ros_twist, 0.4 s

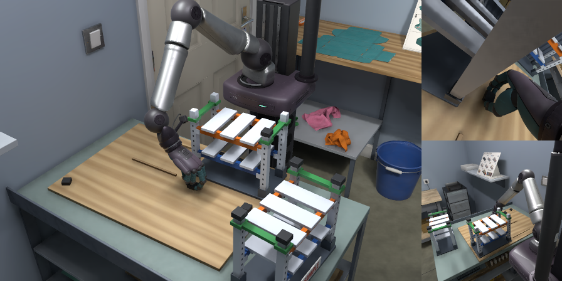R 545 55 33, 1 0 -100, -5 100 0, 22, tips 15 28 124, 23 65 125, 7 65 125, -10 40 61, -21 39 55. Base. Camera 1461 785 969, -68 -49 -55, -57 82 -2

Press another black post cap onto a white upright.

twist: {linear: {x: -0.008, y: -0.020, z: 0.184}, angular: {x: -0.03, y: 0.04, z: -0.02}}
gripper: {position: 0.008}
thumb: {thumb_x: 0.000, thumb_y: 0.000, thumb_z: 0.000}
index: {index_x: 0.000, index_y: 0.000, index_z: 0.000}
middle: {middle_x: 0.000, middle_y: 0.000, middle_z: 0.000}
ring: {ring_x: 0.000, ring_y: 0.000, ring_z: -0.006}
little: {little_x: -0.002, little_y: 0.001, little_z: -0.007}
cmd_vel: {linear: {x: 0.000, y: 0.000}, angular: {z: 0.000}}
